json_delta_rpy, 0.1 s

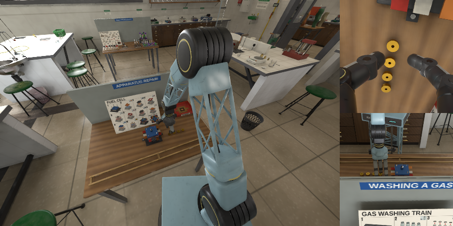R 577 190 863, 0 0 -100, 91 41 0, 34, tips 0 -30 176, 30 117 163, 0 28 178, -30 125 157. Camera 20 201 1644, 69 -2 -73, -3 -100 0

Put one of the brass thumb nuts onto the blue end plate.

{"arm": {"position": {"x": -1.3, "y": -1.4, "z": -4.9}, "rotation": {"roll": -0.1, "pitch": 0.0, "yaw": 0.2}, "grip": 0.23}}
